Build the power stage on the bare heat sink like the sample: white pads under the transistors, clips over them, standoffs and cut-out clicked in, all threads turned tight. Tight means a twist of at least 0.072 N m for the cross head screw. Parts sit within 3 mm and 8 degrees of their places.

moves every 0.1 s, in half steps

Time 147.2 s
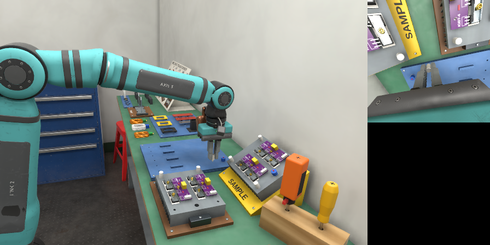C520 R528611451500600501405500469011

R494480325
R494480325
R494480325
R492480329
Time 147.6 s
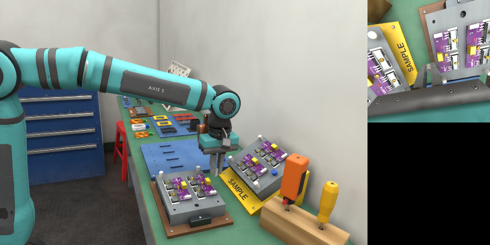C520 R527608421500600501405501469011

R494490344
R495504368
R496520415
R497528457
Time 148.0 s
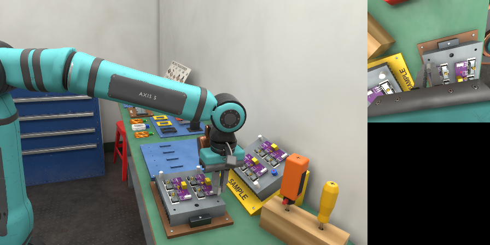C520 R526610401500600501405500469011

R498522487
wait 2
R498498499
hold
R498500499
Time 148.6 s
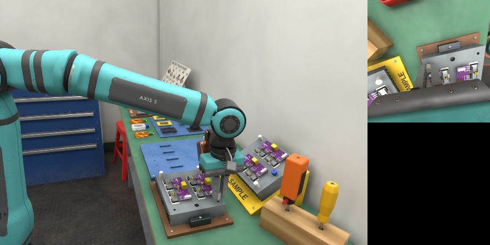C520 R526612400500600500405500469011

R496504499
R496512499
R498516499
R498520499
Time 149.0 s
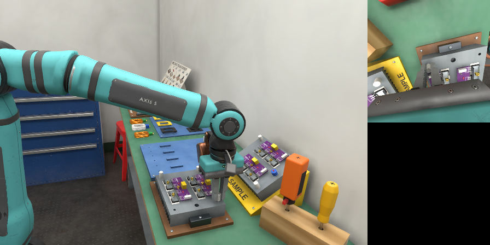C520 R526614400500600500405500469011

R498520499
R498518499
R498522499
R498524499
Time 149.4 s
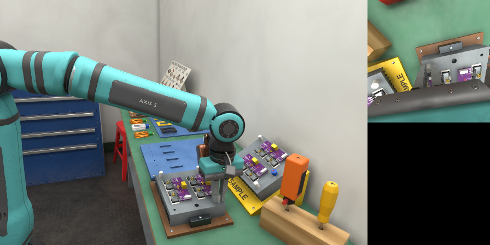C520 R526615400501600500405501469011

R498516499
R498506499
R498500499
R498496499
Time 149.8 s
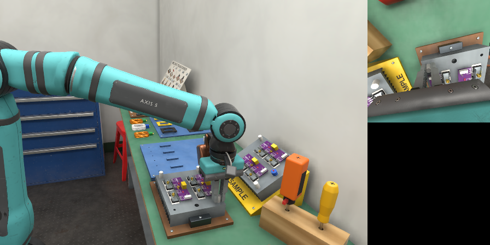C520 R526615400500600500405500469011

hold
R498494499
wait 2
R498494499500500500510
R498494499500500500509
hold
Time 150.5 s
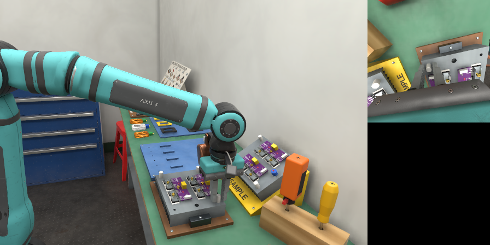C520 R526614400500600500405500469020

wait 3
R496470499
R496444505
R497438537
R497454575
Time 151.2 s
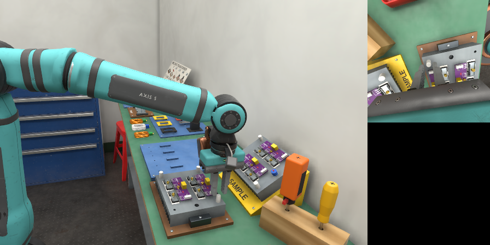C520 R526609401500600500405500469020

R497480619
R499494647
R496504663
R496508667
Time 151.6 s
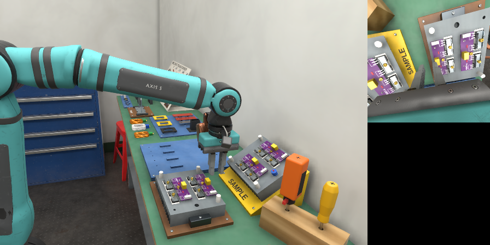C520 R526606421500600499405500469020

R496508669
R496508669
R496508669
R498508670
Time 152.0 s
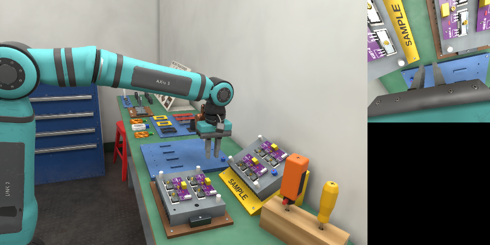C520 R526608453500600499405500469020

R498508670
R498508670
R496508669
R496508669
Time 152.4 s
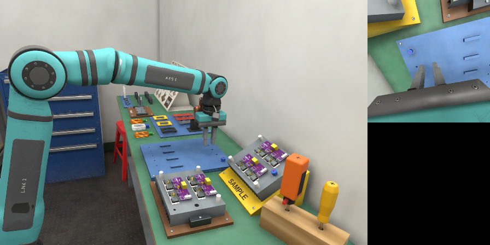C520 R526609482500600499405500469020

R496508669
R497510665
R496518648
R497526621
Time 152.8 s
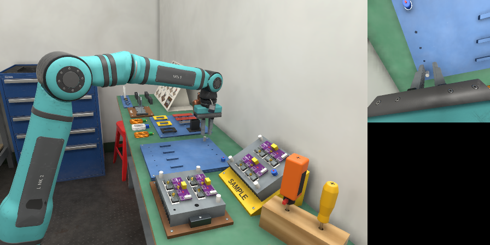C520 R526611507500600499405500469020

R498532577
R499532535
R499522510
hold
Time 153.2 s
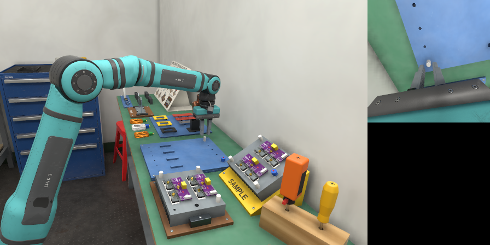C520 R526617519500600500405500469020

hold
hold
hold
R498518499
R498534499
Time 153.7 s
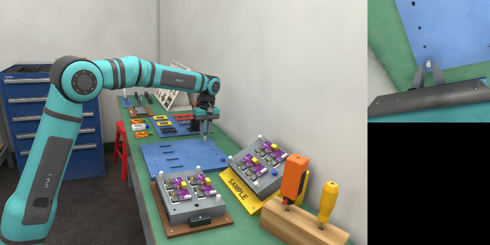C520 R526618520500600500405500469020

R498538499
R498524499
R498508499
R498500499500500500480
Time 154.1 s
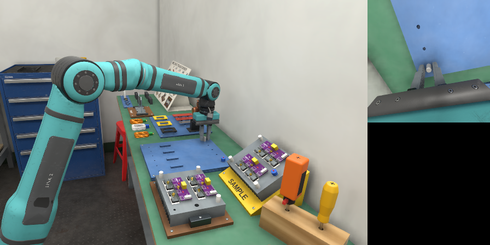C520 R526623520500600500405500469020

R498498499
hold
hold
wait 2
R498480499
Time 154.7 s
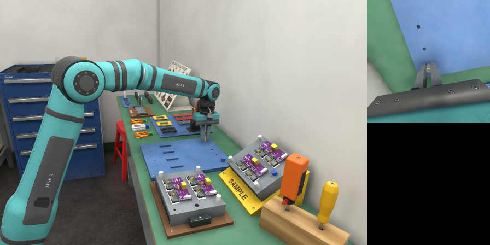C520 R526624520500600500405500469011

R496464494
R488454465
R480456426
R472464384
